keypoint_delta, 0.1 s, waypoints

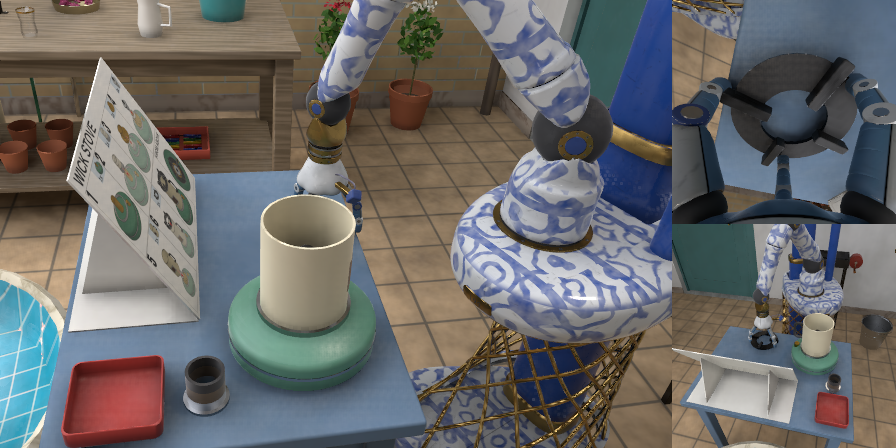R 18 690 969, 0 100 0, -99 0 -12, 134, tips 0 -72 148, 68 38 146, -66 37 147. Base. Camera 1424, 4 58 82, 100 -7 0

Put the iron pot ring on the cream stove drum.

R500500500484500499518501501t500527502i456477501m542478500 B500500500
